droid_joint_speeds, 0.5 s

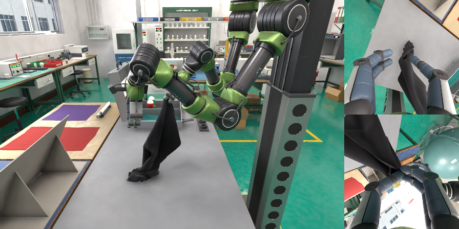R joints -54 20 116 -32 -111 -48, 474 208 368, 52 61 -60, -29 79 54, 0, tips 0 -4 141, 12 6 144, -12 7 144. L joints 23 27 105 51 -111 116, 600 337 337, 20 -3 -98, 39 -91 11, 38, tips 0 28 146, 12 -27 147, -12 -27 147. Torso joints 718. Base. Camera 450 1000 634, 1 -92 -39, -100 -1 -1

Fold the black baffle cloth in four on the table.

[-0.20, 0.72, -0.36, -0.80, -0.02, -1.12, 1.00, 0.000, 0.000, 0.000, 0.000, 0.000, 0.000, 0.000, 0.000, 0.000, 0.44, -0.25, 0.03, -0.09, -0.01, -0.25, 0.59, 0.000, 0.015, 0.000, 0.000, -0.014, 0.000, 0.000, -0.016, 0.000, 0.000, 0.000, 0.000, 0.000]
